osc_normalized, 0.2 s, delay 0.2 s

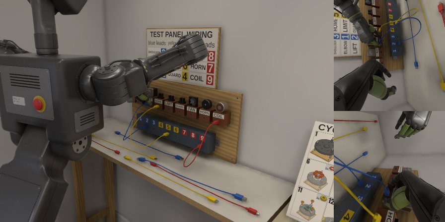R 552 -49 192, 66 -20 -72, 30 95 1, 17, tips 15 25 124, 15 69 125, 7 44 69, -10 41 61, -22 40 56. L 478 181 196, 63 30 -71, -43 90 0, 16, tips 15 -25 124, 15 -69 125, 6 -43 74, -10 -40 66, -21 -39 59. Base. Camera -579 -670 509, 88 40 -27, 42 -91 1

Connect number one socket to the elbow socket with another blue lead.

[-0.157, -0.054, 0.052, -0.006, -0.005, -0.156, 0.67, 0.000, 0.000, 0.000, 0.000, 0.000, 0.000, 0.002, -0.003, 0.009, 0.000, -0.006, 0.017, 0.005, 0.001, 0.007, 0.002, -0.026, -0.055, 0.003, -0.007, 0.089, 0.67, 0.000, 0.000, 0.000, 0.000, 0.000, 0.000, 0.000, 0.000, 0.000, 0.000, 0.000, 0.000, 0.000, 0.000, 0.000, 0.000, 0.000, 0.000]
